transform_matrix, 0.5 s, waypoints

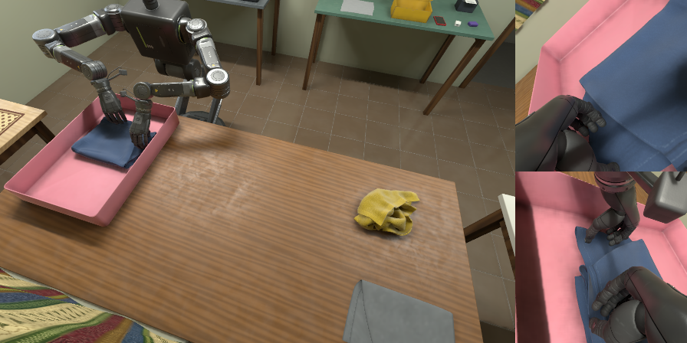R 484 -4 44, -7 -7 -99, 69 72 -10, 8, tips 15 35 125, 21 58 126, 4 59 126, -12 59 122, -27 61 109. L 557 146 23, 0 0 -100, -100 -1 0, 52, tips 15 -13 125, 21 -80 126, 4 -80 126, -12 -81 121, -28 -83 109. Base. Camera 1122 850 870, -55 -16 -82, -31 95 2
right matrix: -0.720 0.690 -0.071 0.484 0.694 0.716 -0.072 -0.004 0.002 -0.101 -0.995 0.044; gripper: 0.008; thumb: 0.015 0.035 0.125; index: 0.021 0.058 0.126; middle: 0.004 0.059 0.126; ring: -0.012 0.059 0.122; little: -0.027 0.061 0.109
left matrix: 0.012 -1.000 0.002 0.557 -1.000 -0.012 0.000 0.146 0.000 -0.002 -1.000 0.023; gripper: 0.052; thumb: 0.015 -0.013 0.125; index: 0.021 -0.080 0.126; middle: 0.004 -0.080 0.126; ring: -0.012 -0.081 0.121; little: -0.028 -0.083 0.109
base: 0.000 0.000 0.000

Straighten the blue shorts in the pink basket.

right matrix: -0.720 0.690 -0.071 0.482 0.694 0.717 -0.072 -0.005 0.001 -0.101 -0.995 0.028; middle: 0.004 0.058 0.126
left matrix: 0.010 -1.000 -0.001 0.556 -1.000 -0.010 0.001 0.146 -0.001 0.001 -1.000 0.020; thumb: 0.016 -0.014 0.125; index: 0.021 -0.081 0.125; middle: 0.004 -0.081 0.125; ring: -0.012 -0.081 0.122
